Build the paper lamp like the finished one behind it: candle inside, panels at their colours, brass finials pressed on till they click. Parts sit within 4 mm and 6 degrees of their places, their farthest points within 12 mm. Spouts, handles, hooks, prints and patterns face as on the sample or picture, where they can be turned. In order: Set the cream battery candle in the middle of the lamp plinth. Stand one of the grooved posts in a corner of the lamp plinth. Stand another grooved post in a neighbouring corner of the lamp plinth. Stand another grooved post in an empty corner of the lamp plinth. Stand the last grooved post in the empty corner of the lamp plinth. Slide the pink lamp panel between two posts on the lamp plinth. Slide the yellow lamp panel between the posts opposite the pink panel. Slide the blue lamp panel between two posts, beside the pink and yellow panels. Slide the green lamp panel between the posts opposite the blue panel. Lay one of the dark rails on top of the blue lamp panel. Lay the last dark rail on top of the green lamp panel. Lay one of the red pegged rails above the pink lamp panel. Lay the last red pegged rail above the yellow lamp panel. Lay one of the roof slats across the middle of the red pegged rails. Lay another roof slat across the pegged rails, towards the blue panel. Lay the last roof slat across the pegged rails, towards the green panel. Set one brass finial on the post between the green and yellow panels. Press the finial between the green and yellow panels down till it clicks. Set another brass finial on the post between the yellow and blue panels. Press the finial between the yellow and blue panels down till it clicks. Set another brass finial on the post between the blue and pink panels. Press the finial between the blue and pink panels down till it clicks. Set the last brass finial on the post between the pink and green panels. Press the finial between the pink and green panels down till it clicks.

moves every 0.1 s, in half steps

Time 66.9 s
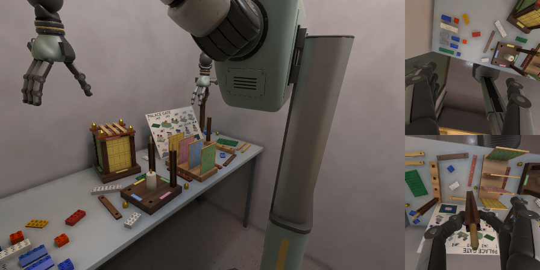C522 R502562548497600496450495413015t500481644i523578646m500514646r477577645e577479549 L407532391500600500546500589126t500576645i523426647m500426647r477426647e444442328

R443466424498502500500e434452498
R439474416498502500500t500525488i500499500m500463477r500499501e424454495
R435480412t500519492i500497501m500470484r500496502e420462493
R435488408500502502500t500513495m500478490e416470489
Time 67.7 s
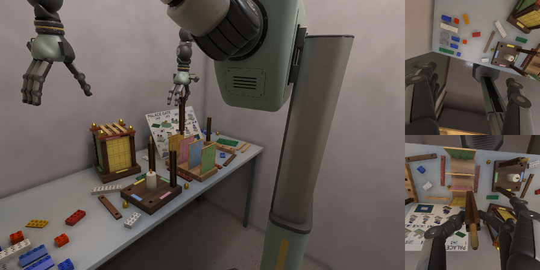C522 R475556511496600496447494415016t500481644i523576645m500515646r477576646e544465545 L407532391500600500546500589126t500576645i523426647m500426647r477426647e445442328

R455504402498504500500e412488467
R457508400i500501500e414494463
R461512398500502502500t500516494m500476489r500501500e414504459
R465516396500502502500t500515494m500477489e416506455
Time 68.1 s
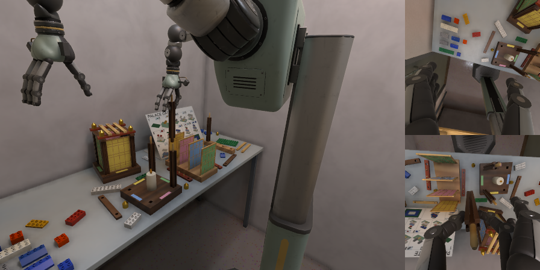C522 R466559489496600496445495416016t500481645i523577645m500515646r477577645e525464536 L407532391500600500546500589126t500576645i523426647m500426647r477426647e445442328

R469516398498502502500t500515495m500478490e420508451
R473522396498504502500e422512447
R477524396
R479526398t500516493m500476488
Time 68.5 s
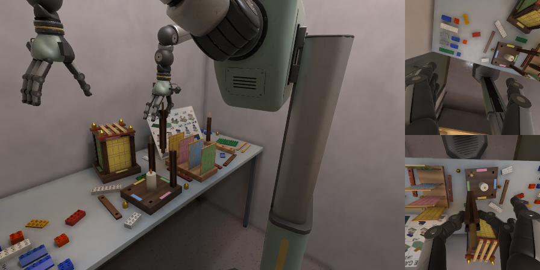C522 R459564467496600496444494418016t500481645i523577645m500515646r477577646e508466525 L407532391500600500546500589126t500576645i523426647m500426647r477426647e445442328

R481530396498502500500t500515494m500477489
R483532398498504502500m500478490
R483534400e439526422
R485538406t500516494m500476489e445526420
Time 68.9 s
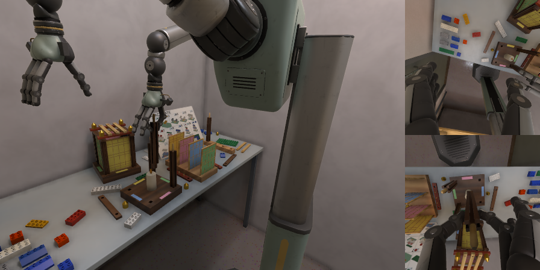C522 R454572444495600495442494419016t500481645i523577645m500515646r477577646e493472509 L407532391500600500546500589126t500576645i523426647m500426647r477426647e445442328

R487540414500502500500
R490540434t500519492m500471485
R494538454t500522490m500467482
R498538472498500502500t500525488m500464478
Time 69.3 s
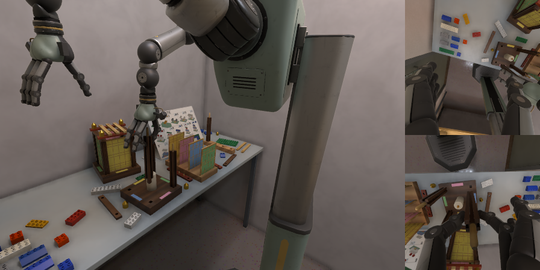C522 R452581431495600496441494419015t500481645i523577645m500514646r477577646e485479495 L407532391500600500546500589126t500576645i523426647m500426647r477426647e445442328

R502542486t500520491i500499501m500471484r500499500
R504554496t500514495i500498501m500478490r500498500
R504562500i500499500r500499500
R504554500r500501500
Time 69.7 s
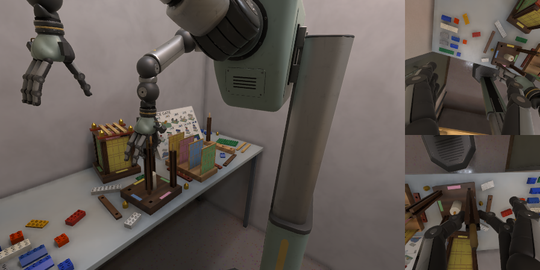C522 R452593430495600495441493419016t500481645i523576646m500515646r477576646e484487493 L407532391500600500546500589126t500576645i523426647m500426647r477426647e445442328

R502540502i500501499
R502520500
hold
Ri500501500
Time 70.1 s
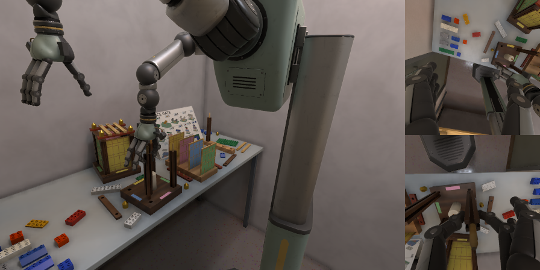C522 R451597430495600495441493419016t500481645i523577645m500515646r477577646e483491492 L407532391500600500546500589126t500576645i523426647m500426647r477426647e445442328

R504498502m500478490
hold
hold
R504498502
R506500504
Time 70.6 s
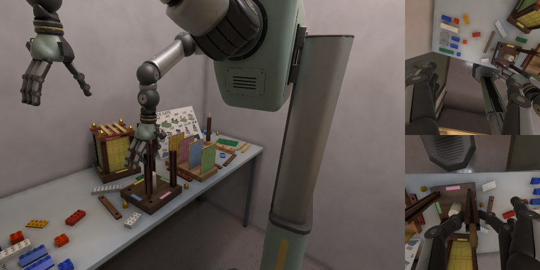C522 R451597430495600495442493419016t500481645i523577645m500515646r477577646e483491492 L407532391500600500546500589126t500576645i523426647m500426647r477426647e445442328

hold
hold
hold
R504500496500500496500
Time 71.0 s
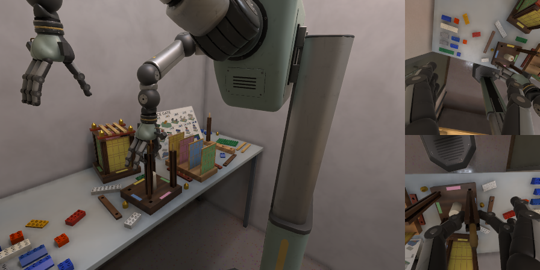C522 R452598430495600495441493419016t500481645i523577645m500515646r477577646e484491492 L407532391500600500546500589126t500576645i523426647m500426647r477426647e445442328

R504502492502500494500
R502502492
hold
hold
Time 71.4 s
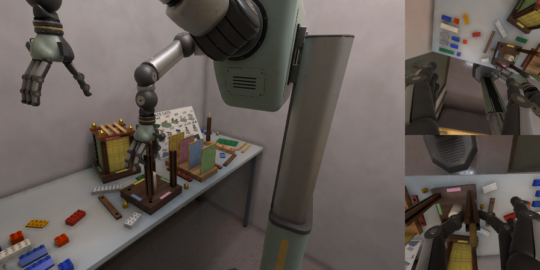C522 R452598429498600496441495419016t500481645i523577645m500515646r477577646e483492490 L407532391500600500546500589126t500576645i523426647m500426647r477426647e445442328

hold
R504502504
R502506504
R502510502
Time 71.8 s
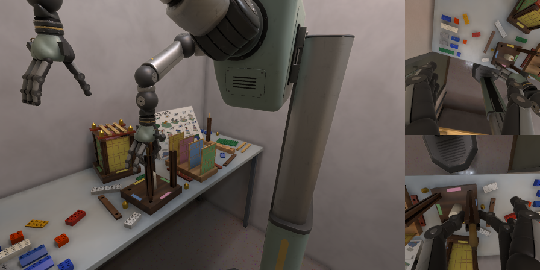C522 R452599430497600496441495419016t500481645i523577645m500515646r477577646e483492490 L407532391500600500546500589126t500576645i523426647m500426647r477426647e445442328

R502514500
R504516500
R504514500
R504514502
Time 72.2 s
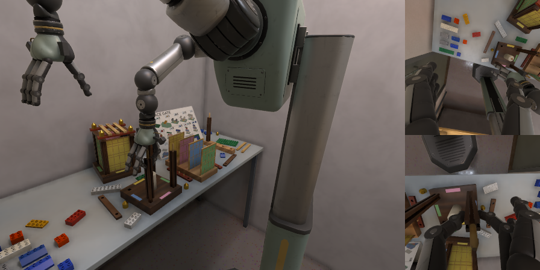C522 R452602429497600496441495419016t500481645i523577645m500515646r477577646e483494489 L407532391500600500546500589126t500576645i523426647m500426647r477426647e445442328

R504520502t500518492m500474487r500501499
R504526502t500521491m500470484
R504526504t500523489m500465480
R504526504t500525488m500462477
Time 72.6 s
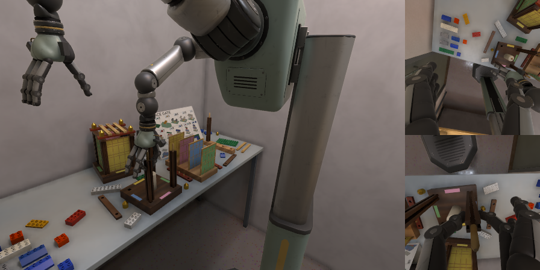C522 R451605429497600496441495419015t500482644i523577645m500515646r477578645e483496489 L407532391500600500546500589126t500576645i523426647m500426647r477426647e444442328

R506526504t500528486m500458473
Rt500529485m500457472
hold
hold
R506506502
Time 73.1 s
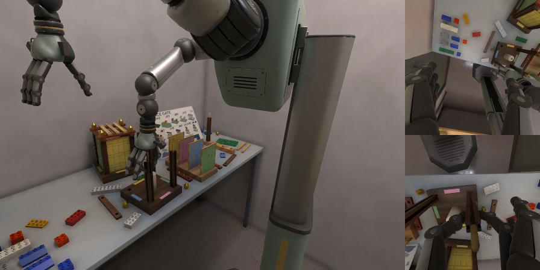C522 R452606429497600496441495419014t500482644i523577645m500515645r477578645e483497489 L407532391500600500546500589126t500576645i523426647m500426647r477426647e444442328

R506502500502500500500t500522490m500466481
Rt500508497m500487495
Rt500499500m500499500
Rm500500501
Rm500500499
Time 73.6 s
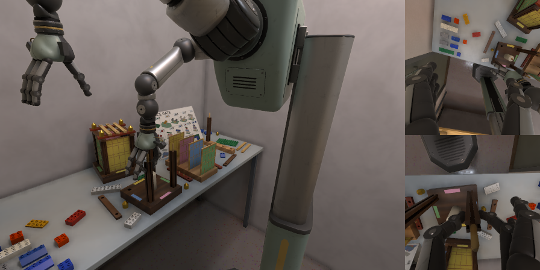C522 R452606429497600497441495419018t500480644i523577645m500517646r477578645e483497489 L407532391500600500546500589126t500576645i523426647m500426647r477426647e444442328

Rt500499500m500500499
Rt500497500m500502500
Rt500492500i500508496m500508500r500508496
Rt500491501i500514492m500509501r500514492
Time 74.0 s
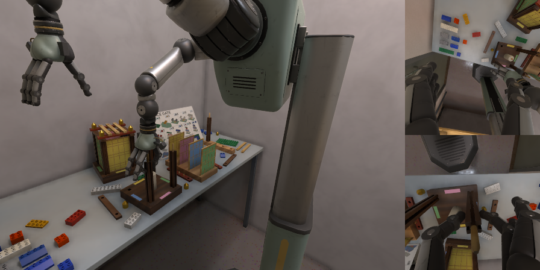C522 R452607429497600497441496419027t500476644i523581644m500521646r477582643e483497488 L407532391500600500546500589126t500576645i523426647m500426647r477426647e444442328

Rt500495501i500514492r500514492
R502494500i500513491m500503501r500513492
R502482502i500511492r500510493
R502468502i500509493m500499500r500509493
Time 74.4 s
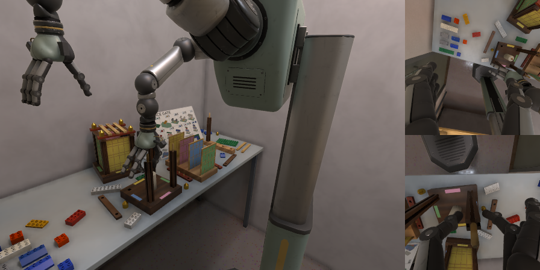C522 R452604429497600497441496419036t500472645i523597633m500526647r477597633e483497489 L407532391500600500546500589126t500576645i523426647m500426647r477426647e445442328

R502454502m500499500
R504444502i500504497
R502440502
R502442502r500501499
